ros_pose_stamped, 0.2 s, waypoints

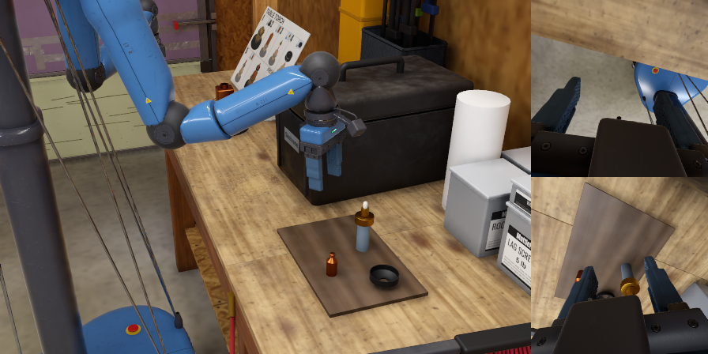R 459 -413 155, 7 -3 -100, 85 52 5, 61. L 281 422 122, 1 1 -100, 0 -100 -1, 94. Base. Camera -49 -1381 728, 32 82 -47, 93 -37 -1
right_pose: {position: {x: 0.4586, y: -0.4126, z: 0.1549}, orientation: {x: 0.489, y: 0.872, z: 0.006, w: 0.037}}
right_gripper: {position: 0.0608}
left_pose: {position: {x: 0.2806, y: 0.4223, z: 0.1216}, orientation: {x: -1.000, y: 0.001, z: -0.007, w: 0.006}}
left_gripper: {position: 0.0940}
base: {forward: 0.0000, left: 0.0000, turn_left: 0.000}

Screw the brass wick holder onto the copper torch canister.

right_pose: {position: {x: 0.4916, y: -0.4547, z: 0.1506}, orientation: {x: 0.470, y: 0.883, z: 0.003, w: 0.007}}
left_pose: {position: {x: 0.2807, y: 0.4223, z: 0.1216}, orientation: {x: -1.000, y: 0.001, z: -0.007, w: 0.007}}
base: {forward: 0.0000, left: -0.0001, turn_left: 0.000}
